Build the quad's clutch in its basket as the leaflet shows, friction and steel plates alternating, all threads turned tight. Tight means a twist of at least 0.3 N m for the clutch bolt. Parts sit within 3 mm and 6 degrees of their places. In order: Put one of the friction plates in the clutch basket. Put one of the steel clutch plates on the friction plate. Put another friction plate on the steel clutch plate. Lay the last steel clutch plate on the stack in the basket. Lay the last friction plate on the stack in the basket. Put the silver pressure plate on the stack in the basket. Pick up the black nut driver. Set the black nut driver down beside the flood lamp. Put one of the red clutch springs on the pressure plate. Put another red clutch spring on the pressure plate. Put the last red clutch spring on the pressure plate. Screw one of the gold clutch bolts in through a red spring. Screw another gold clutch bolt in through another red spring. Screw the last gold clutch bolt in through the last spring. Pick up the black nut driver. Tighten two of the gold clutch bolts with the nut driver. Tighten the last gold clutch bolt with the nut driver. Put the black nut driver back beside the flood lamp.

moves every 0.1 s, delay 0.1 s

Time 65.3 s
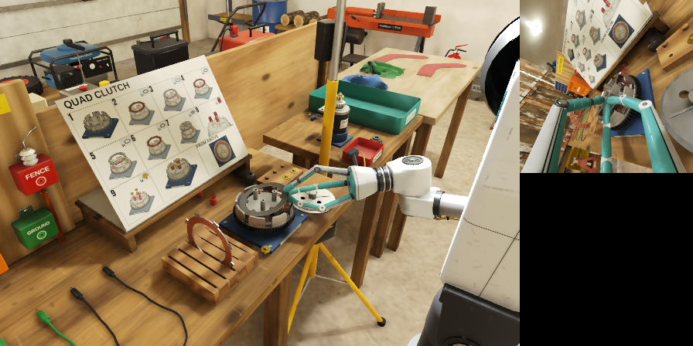C533 R517630427401517498517599499004t500490699i506504700m494504699e657606372

R512493500t500499500i502501500m498501500
R503486501t500501500
R489478502t500501500i502501500m499500500
R470472501t500500501i503501500
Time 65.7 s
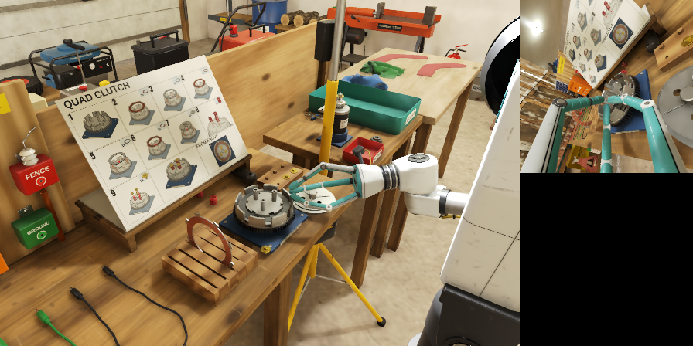C533 R520628427401517498517599499008t500489698i508505699m491506699e659604372

R456468498501500498500t500499501i502501500m498501500
R451468495504499494500t500499500
R452470492507498489500t500499500e496475597
R459473489510496486500e490468601
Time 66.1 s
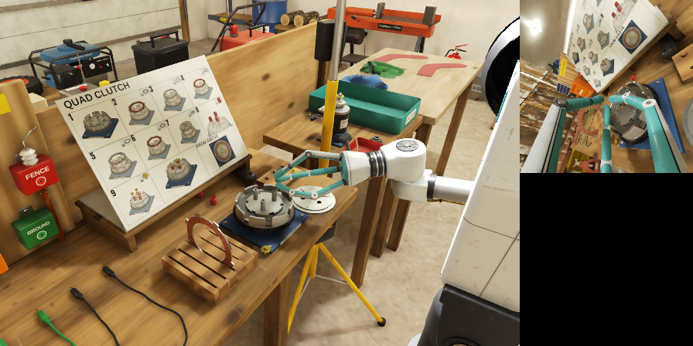C533 R507619427402521497521598501011t500488699i510506699m489506699e658601393

R464476488511495484500e479475588
R468479489512495482500e467489568
R470481490512496480500e454502554
R471482490513495478500
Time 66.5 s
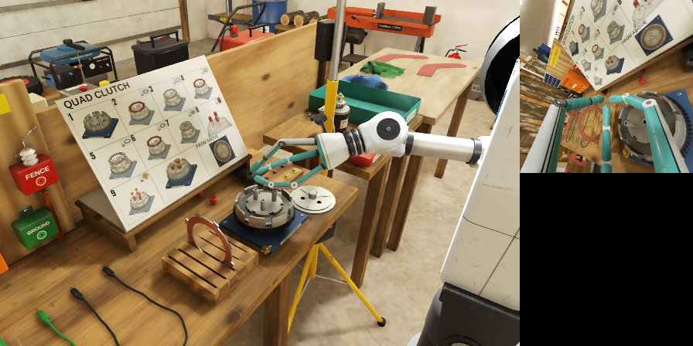C533 R496613422407537495536592514012t500488699i510506699m489506699e649597417

R472482489514494477500
R472482488514493476500
R472482486514492476500
R473483483513490475500
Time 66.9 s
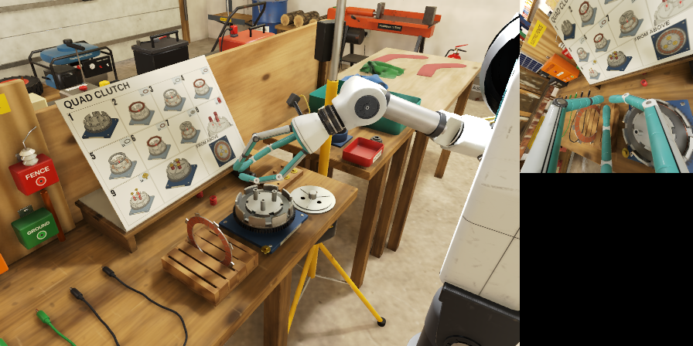C533 R488609419419558496555578530012t500488699i510506699m489506699e625599433

R473483480513489474500
R473483477512487473500
R472483471513484470500
R470483465513481466500
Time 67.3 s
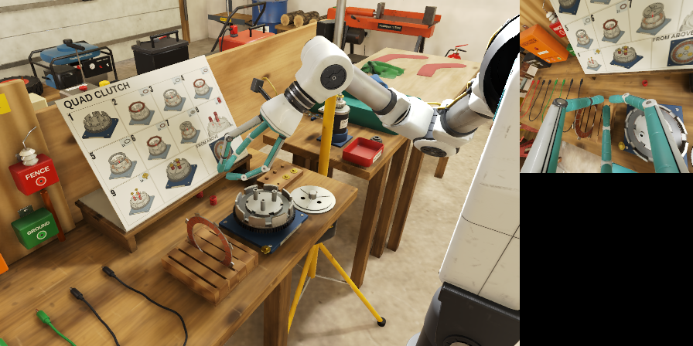C533 R480606413438578497569556547012t500488699i510506699m489506699e590595444

R470486456512478464500e372455499
R472491449511477463500e382443493
R481500449509478466500e406441492
R490509455506481471500e432448492
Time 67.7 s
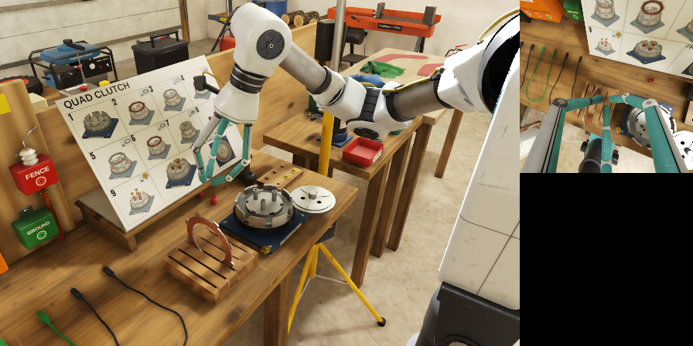C533 R473604399473596497570522568012t500488699i510506699m489506699e551579442

R498516466504486478500e458461495
R503519476501491485500e477474498
R504516485500494491500e490484501
hold
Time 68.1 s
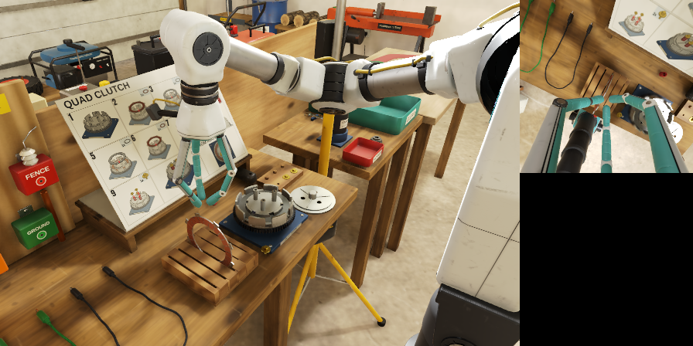C533 R473609389497600500561502579012t500488699i510506699m489506699e540569441

hold
R501501498500500500500
hold
hold
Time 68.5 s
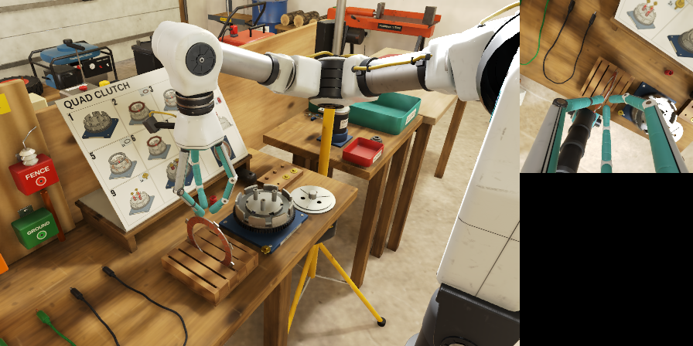C533 R474611388500600500560500580012t500488699i510506699m489506699e539568441

R501507499e504497504
R501514499e505493507
R501520499e507490510
R501520499e506489510
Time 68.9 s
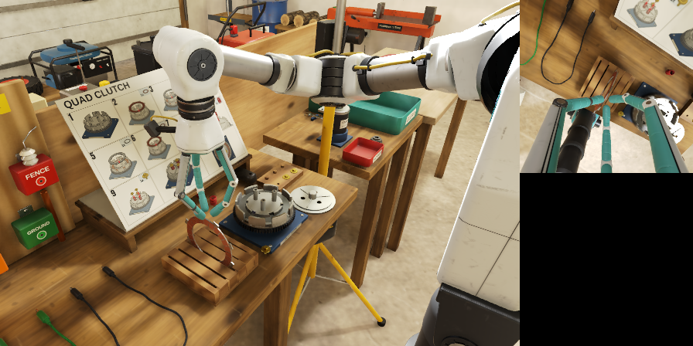C533 R474614388500600500560500580012t500488699i510506699m489506699e540567442

R500515498e505493507
Re503495505
hold
hold
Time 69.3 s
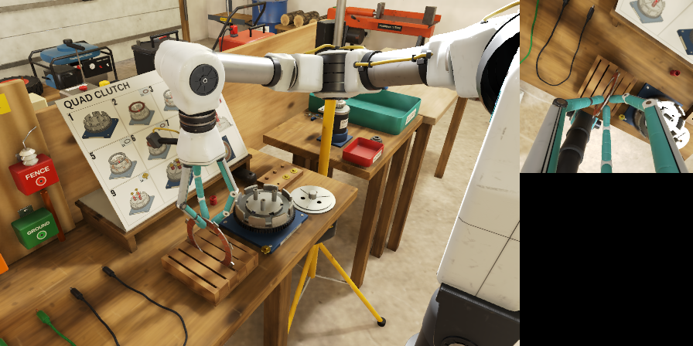C533 R474619388500600500560500580012t500488699i510506699m489506699e541564444

hold
Rt500502500i498499500m501499500
Rt500504500i496498500m503498500
Rt500505500i496498500
Rt500505500i496497500m503498500
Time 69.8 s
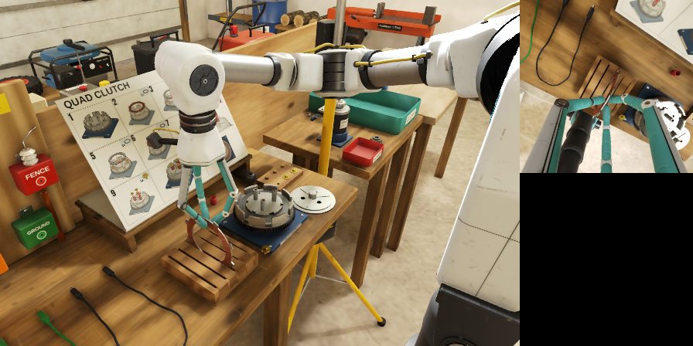C533 R474619388499600500560500580006t500491700i507505700m491505699e541564444

R501499499t500499500i500499500m503498500
hold
Rm504497500
Rm504497500
Rt500501500i499499500m500499500
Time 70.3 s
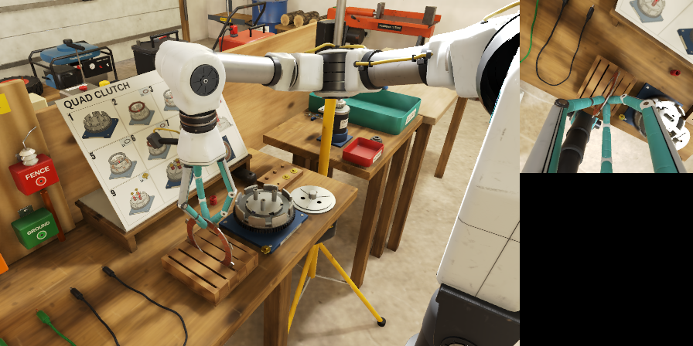C533 R474619388499600500560500580004t500489700i507504700m495504700e541564444

Rt500508497i492495496m507496496
Rt500514495i484491493m514491493
Rt500517493i480488490m520488490
hold
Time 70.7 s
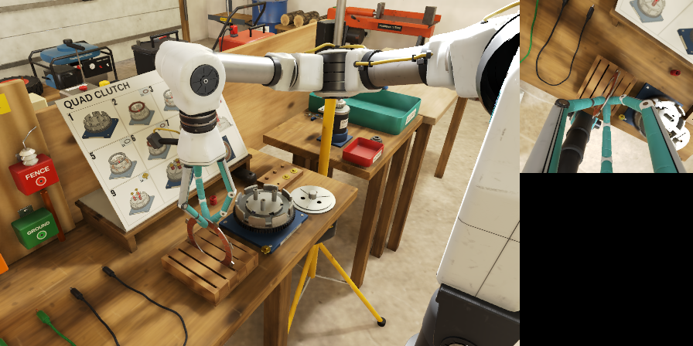C533 R474619388500600500560500580000t500492699i503503698m498503698e541564444

hold
hold
hold
R501499498
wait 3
R501489498e499490503
R500478498e497476507
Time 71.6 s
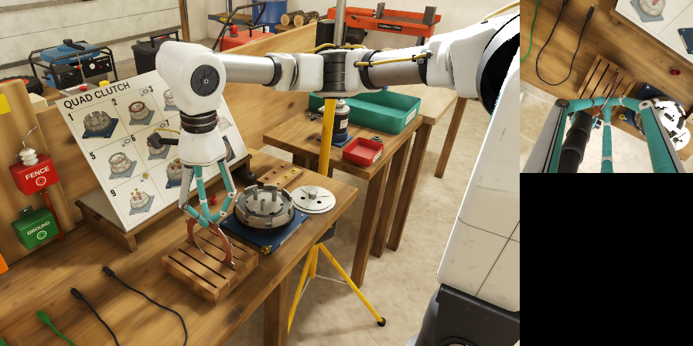C533 R475619388500600500560500580000t500492699i503503698m498503698e541564444

R500463499e495464509
R501454500500500501500e496463509
R505448503497501504500
R512448509494503509500
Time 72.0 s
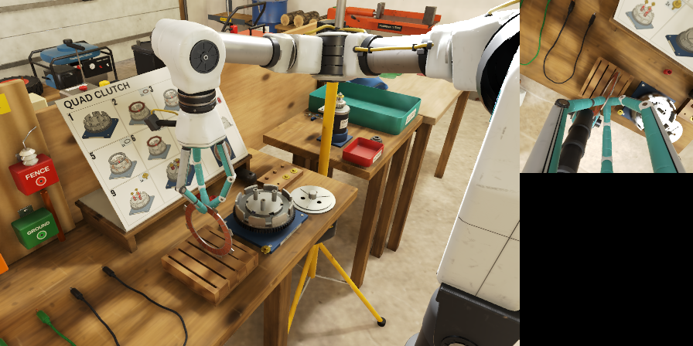C533 R475606388498600499560502580000t500492699i503503698m498503698e540553447

R523456521490505515500
R535468533486507521500
R543484543482508525500
R548496546479509528500
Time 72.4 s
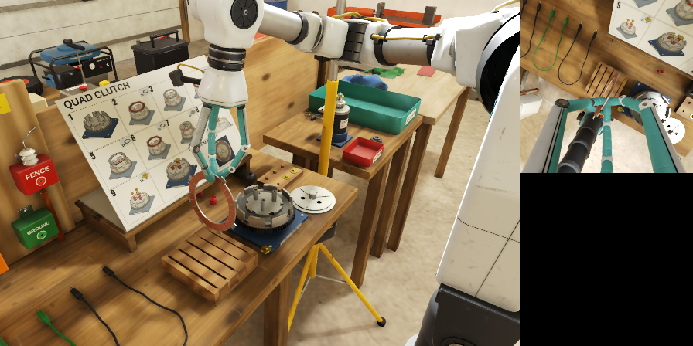C533 R482595396478597487563524574000t500492699i503503698m498503698e563553459

R548506546478509529500
R546511542477509529500
R542514538478508528500
R537516534478507527500
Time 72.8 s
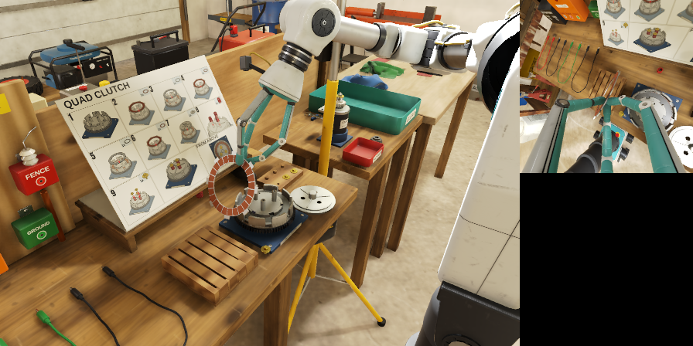C533 R495597409449579467556560557000t500492699i503503698m498503698e613556462

R530515530481506524500
R522515527484506519500
R516514525487506516500
R514515522489505513500m517488491
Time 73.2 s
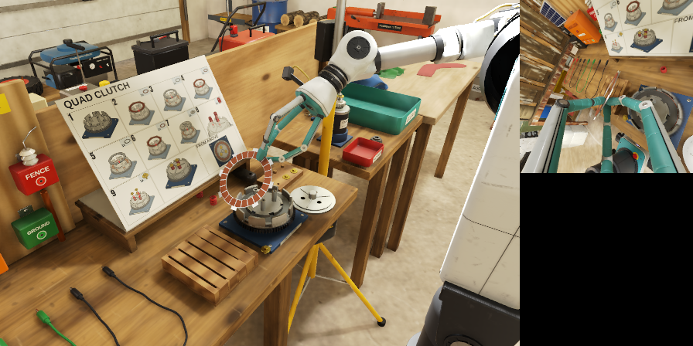C533 R502600416431558456542581541000t500492699i503503698m498503698e639542455

R514516520489504512500
R515519519489504513500
R516523520488504514500
R517526522487504515500
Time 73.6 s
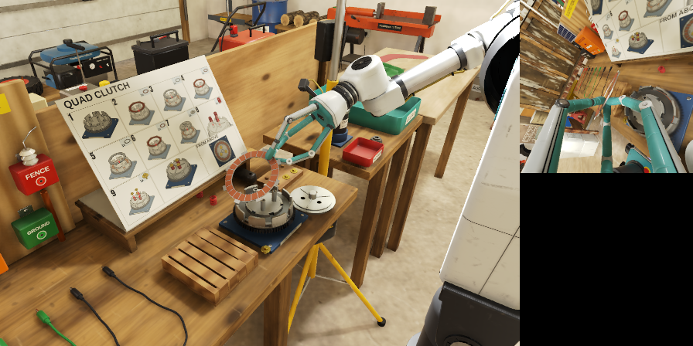C533 R507605422423542452532590528000t500492699i503503698m498503698e644535453

R518528523487504515500
R519534523486504516500
R518539521486503515500
R514539515489502513500
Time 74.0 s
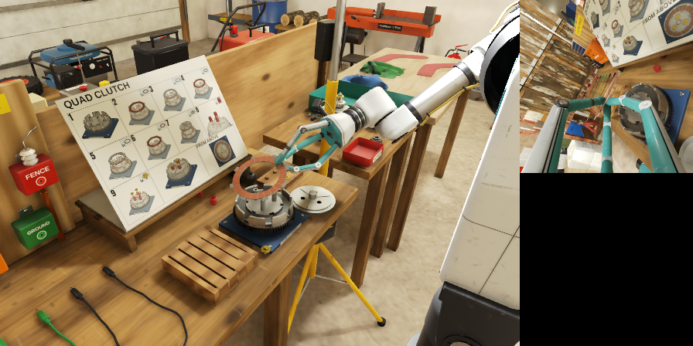C533 R512612429417524450520597515000t500492699i503503698m498503698e644539453

R510532509492501509500
R505520503
hold
hold
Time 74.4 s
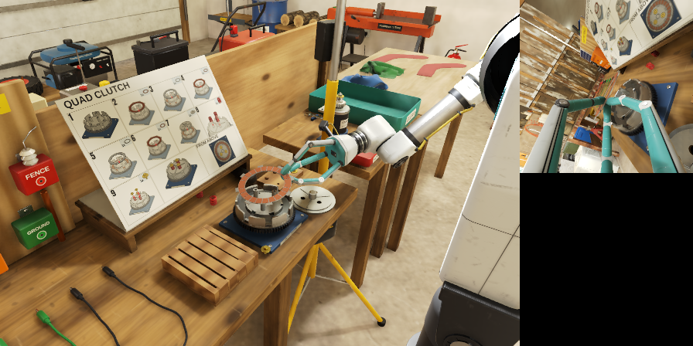C533 R515622432415512449510599506000t500492699i503503698m498503698e643551452

hold
hold
R500506499499501498500
R500512499497501496500
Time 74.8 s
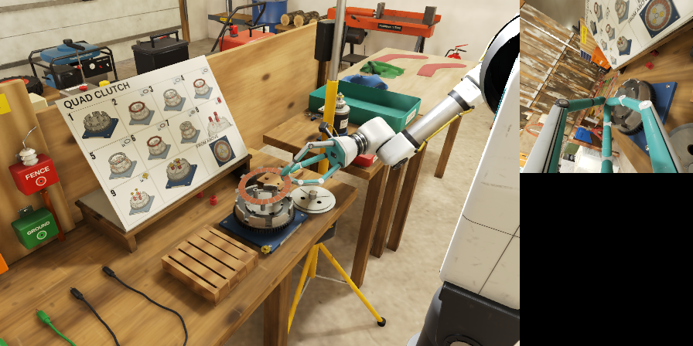C533 R515622432415512449510599505000t500492699i503503698m498503698e642552452

R500517499497501496500
R499517499498501497500
R499516499
R500514499
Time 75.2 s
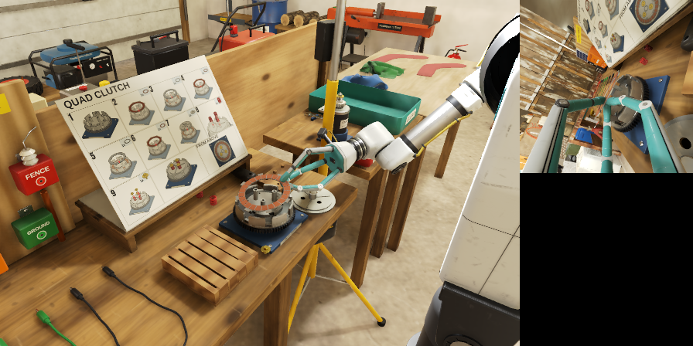C533 R515628433414513450514599502000t500492699i503503698m498503698e642556451

R501510499
hold
hold
hold
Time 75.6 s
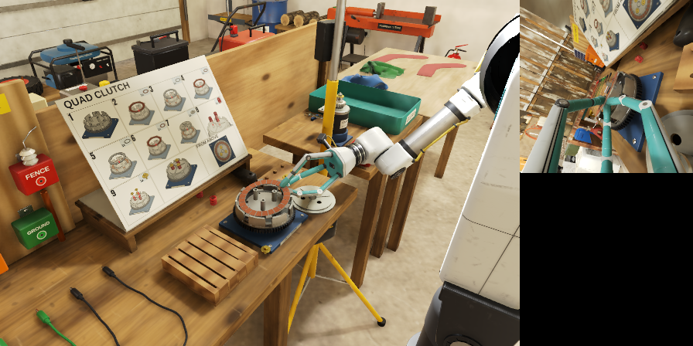C533 R515631433414514450514599502000t500492699i503503698m498503698e641558451

hold
R501498499t500508497i491494496m509494496
Rt500501500i499500500m501500500
R502497499t500499500i501500500m499500500
R502497500t500499500i501501500m499500500
R504497501t500498499i501501499m499500499
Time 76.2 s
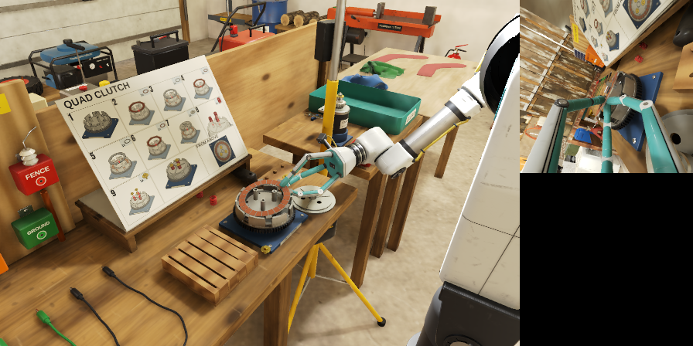C533 R515631433414514450514599502003t500490699i506504698m495505699e641558451

R506497502
R510495504m500500499
R513493506t500497501i504502501m495502500
R513490506504499497500t500491501i510505501m489505500
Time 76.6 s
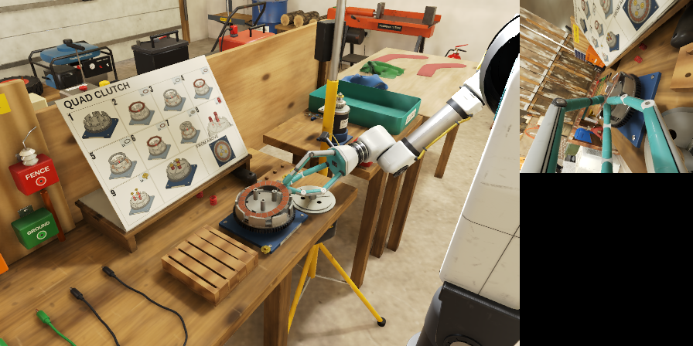C533 R517630434414514450514599502006t500488698i506505698m494505699e642556451

R512488506509499494500t500487501i513507502m486507501
R511484506516498489500t500491500i510505501m490505501
R512482506522496485500
R514481507529493479500
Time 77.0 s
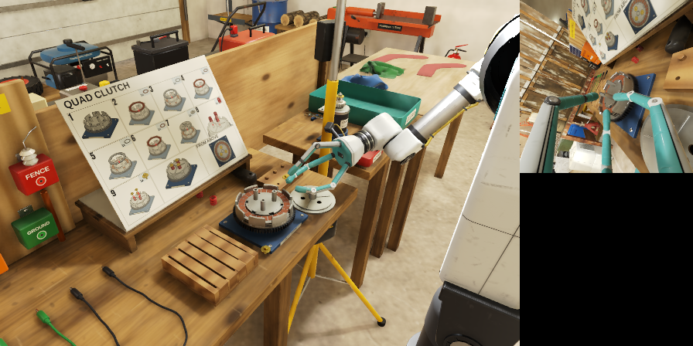C533 R521627437416525451521597513034t500476699i520512699m480512699e644548452

R515483509533491475500m499500500
R515487510534490474500
R513492510533489474500e494459501
R510497509530488476500e484469506
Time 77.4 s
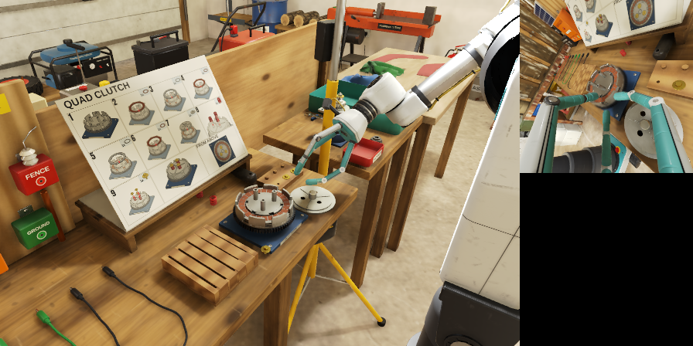C533 R527625440434564460543575550036t500475699i521512699m479512700e645524452

R508502508526488477500e480483509
R507505508523488478500e475487512
R506506508521489479500
R505507508520489479500
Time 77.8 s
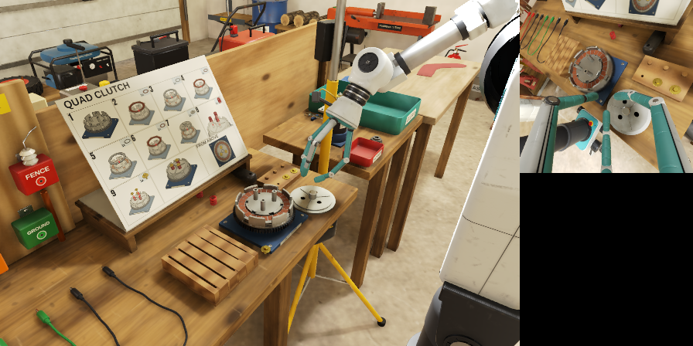C533 R531627443454584472549551571036t500475699i521512699m479512700e640519455

R502508506519488478500e431454517
R500510503518487477500e419454515
R499513500517486477500e410457510
R499515499516487479500e410467504
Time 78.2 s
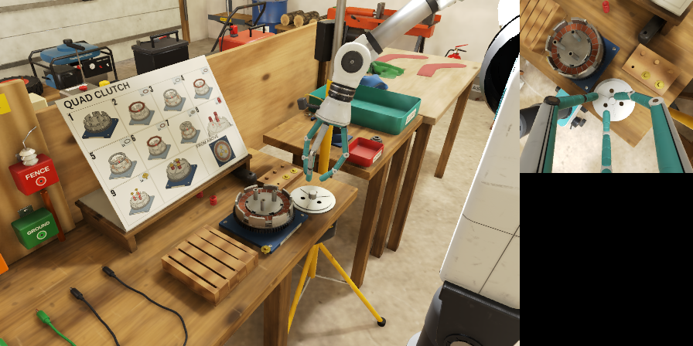C533 R534632447482598489547519586036t500475699i521512699m479512700e614502460

R500516499512489483500e426480501
R500514499509492487500e448495501
R500509499e473502501
Re489504501
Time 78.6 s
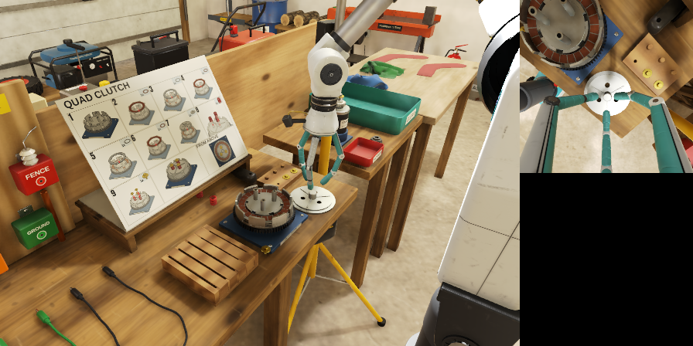C533 R535636448498600499540502592036t500475699i521512699m479512700e595497460

hold
hold
hold
R501506499
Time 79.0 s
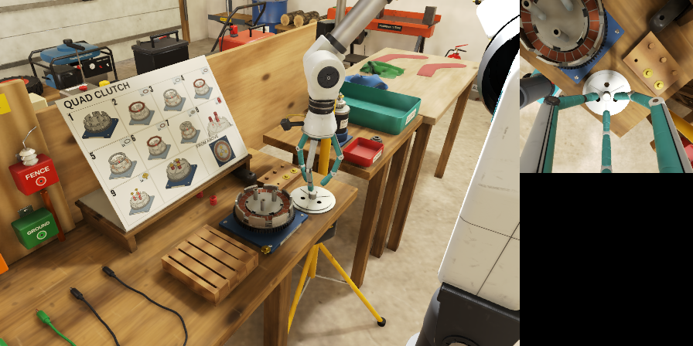C533 R535637448500600500539500592036t500475699i521512699m479512700e592497460

R501513499
R501519499
R501520499
R501518498
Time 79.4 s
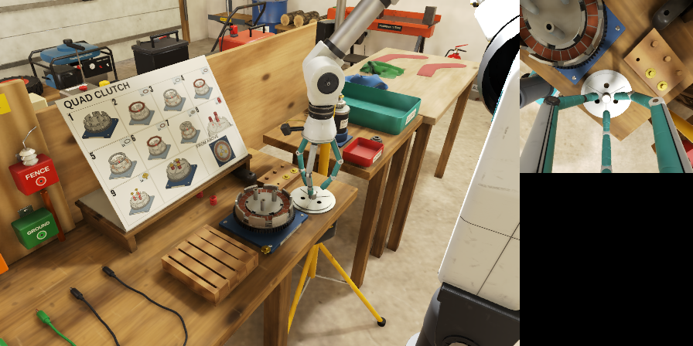C533 R535642448500600500539500592036t500475699i521512699m479512700e589499461

R501515498
R500510498
hold
hold
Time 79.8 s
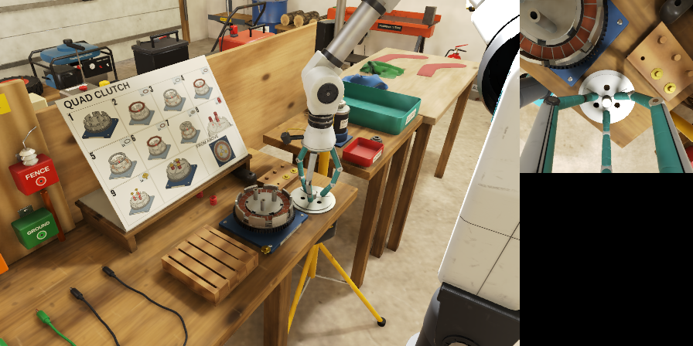C533 R535646448500600500539500592036t500475699i520512699m479512699e586502462

Ri501500500
hold
Rt500504500i497498500m504498500
hold
Rt500504500
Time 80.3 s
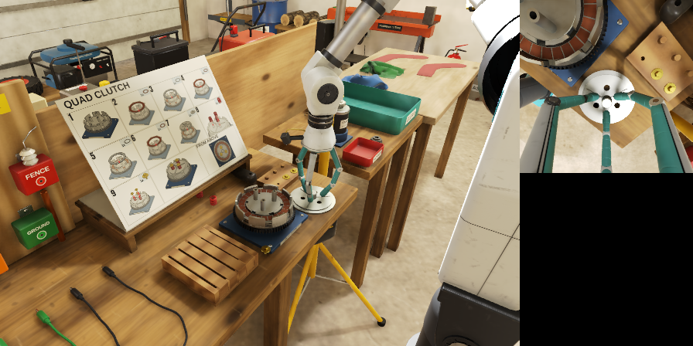C533 R535646448500600500539500592032t500478699i519511699m480512699e586502462

Rt500504500i497498500m503498500
Rt500504500m503498500
Rt500504500i497498500m503498500
Rt500504501i497498501m503498501
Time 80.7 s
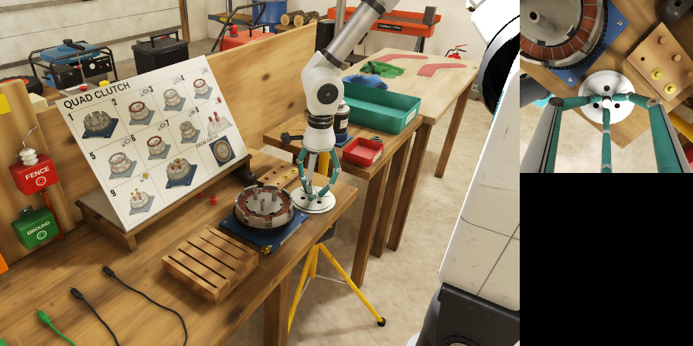C533 R535646448500600500539500592024t500483699i516509699m483510699e586502462

Rt500504501i497498501m503498501
Rt500505500i496498500m504498500
Rt500501500i500499500m505497500
Rt500507498i493495498m507496498
Rt500519492i478487490m522487490
Rt500530486i464479481m535480481
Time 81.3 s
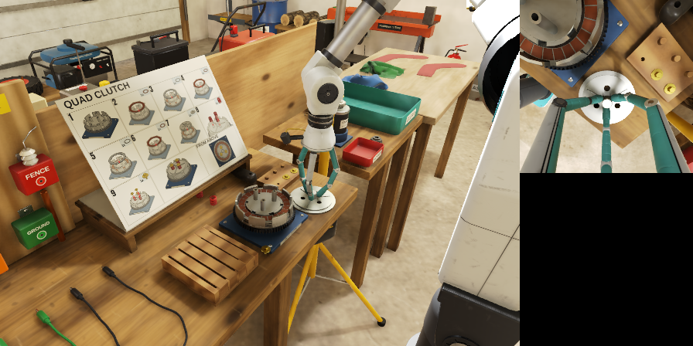C533 R535646448499600500539500592017t500486700i514508700m487507700e586502462

Rt500533485i460477478m539478478
hold
hold
R501489500
R500478499500501500500
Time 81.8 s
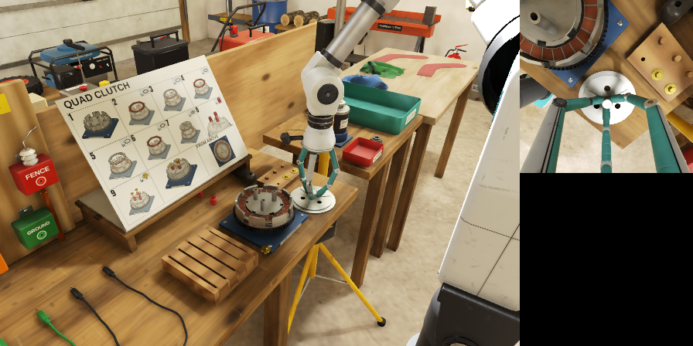C533 R535646448500600500539500592014t500488699i512508699m488507699e586502462

R495463496500505500500
R490454490500511500500
R479449482500519500500
R468449476500526500500
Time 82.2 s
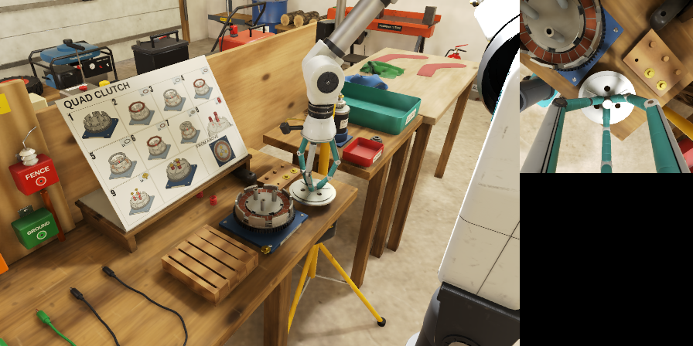C533 R533636447499600500545501589014t500489698i513508699m488507699e590494459

R457453468500532500500e477479488
R450458463500536500500e473490492
R447467461500536500500e469501496
R449477462500533500500e465506497
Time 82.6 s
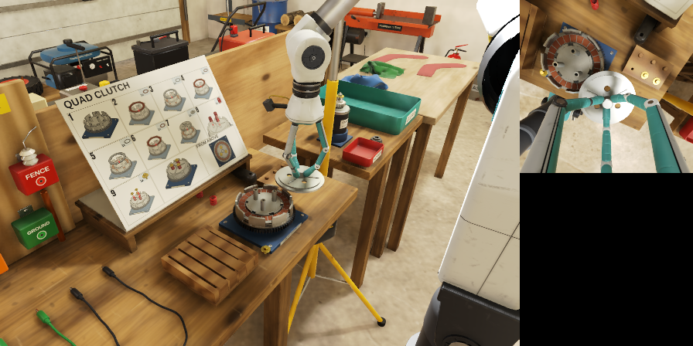C533 R520622438499600500573500569014t500489698i513508699m488507699e581488455

R454490466500527500500e464514500
R461501471500521500500e465516500
R472511479500515501500
R483515486500509501500
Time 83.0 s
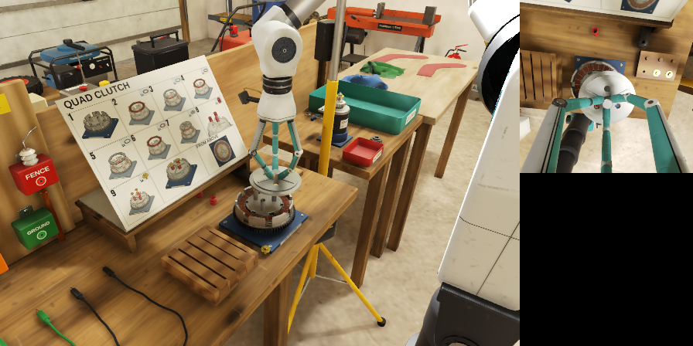C533 R506619428500600500589500545014t500489698i513508699m488507699e569492454

R491512492
Rt500530487i460477478m539478478
hold
hold
